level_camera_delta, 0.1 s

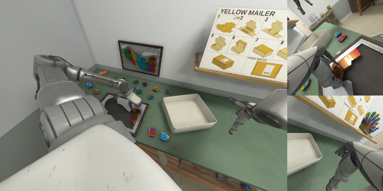R 405 414 226, 0 100 0, 77 0 64, 104, tips 9 -10 133, 25 112 135, 7 113 135, -11 113 131. L -59 651 455, 0 100 0, -91 0 42, 42, tips 12 -11 134, 17 -91 136, 7 -48 69, -11 -45 62. Base. Head 50 47. Camera 687, 0 73 68, 100 0 0

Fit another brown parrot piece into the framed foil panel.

R500500500 L499503498500500500485t500494500i500506500m500500501r500500500 B500500500
